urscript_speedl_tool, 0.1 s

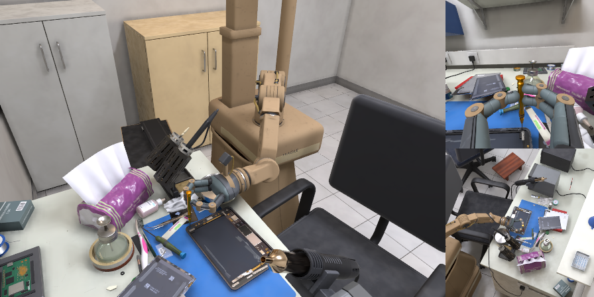R -77 486 516, -82 -2 -57, -57 0 82, 2, tips 0 -7 107, 10 9 110, -10 9 110. Camera 1337, 0 55 83, 100 0 0

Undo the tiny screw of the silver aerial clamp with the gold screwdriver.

speedl(in_tool([-0.013, -0.003, -0.006, -0.35, -0.06, -0.02]), a=5)
rq_move(255)
set_thumb([0.000, 0.000, 0.000])
set_index([0.000, 0.000, 0.000])
set_middle([0.000, 0.000, 0.000])
